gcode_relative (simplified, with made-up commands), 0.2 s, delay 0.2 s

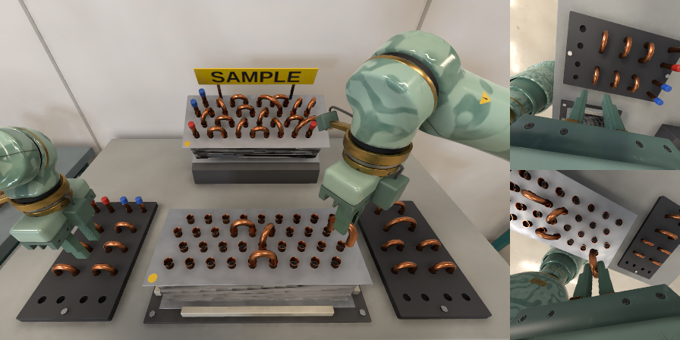R 391 -140 234, -1 -2 -100, 61 -79 1, 12. L 415 320 135, 0 0 -100, 100 0 0, 28. Base. Head 0 41. Camera 174 0 526, 76 0 -65, 0 -100 0

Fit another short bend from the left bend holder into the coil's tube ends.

T1 G91 G1 X1.8 Y23.9 Z-5.5 A0.1 B-0.2 C-0.8 S0.0
T2 G91 G1 X-0.1 Y2.5 Z-19.5
